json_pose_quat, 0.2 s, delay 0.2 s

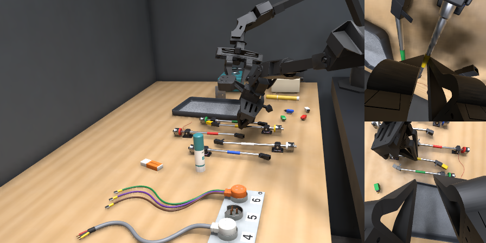R 494 -148 132, 2 57 -82, 93 28 22, 30. L 464 -50 25, 42 -25 -87, 4 96 -26, 7. Camera 291 922 423, 33 -88 -36, -94 -32 -8
{"right": {"position": [0.494, -0.148, 0.132], "rotation": [0.160, -0.543, -0.784, -0.253], "gripper": 0.030}, "left": {"position": [0.464, -0.050, 0.025], "rotation": [0.214, -0.007, 0.968, -0.132], "gripper": 0.007}}

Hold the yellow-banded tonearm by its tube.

{"right": {"position": [0.495, -0.143, 0.125], "rotation": [0.154, -0.542, -0.786, -0.255]}, "left": {"position": [0.461, -0.051, 0.059], "rotation": [0.216, 0.086, 0.963, -0.135], "gripper": 0.002}}
